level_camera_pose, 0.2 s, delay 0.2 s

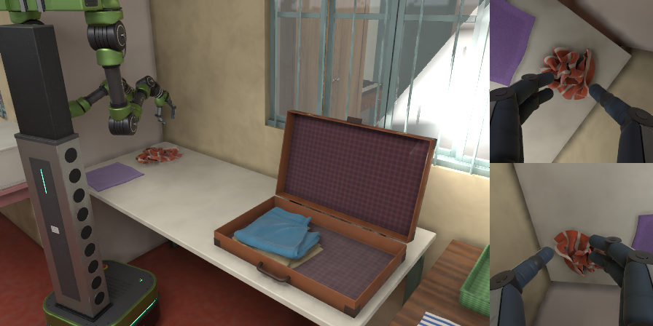R -429 638 2135, 14 98 15, -69 21 -70, 45, tips 0 -31 145, 12 30 147, -12 30 147. L -646 637 2242, 4 98 19, 30 -19 94, 44, tips 0 31 145, 12 -30 147, -12 -30 146. Base. Camera 1699, -1 39 92, 100 2 0
R393659784514598515431521430045t500500500i500500500m500500500 L338659811504598519530481594044t500500500i500500500m500500500 B500500500

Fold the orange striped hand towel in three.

R393667784 L338667811504598519530481594045
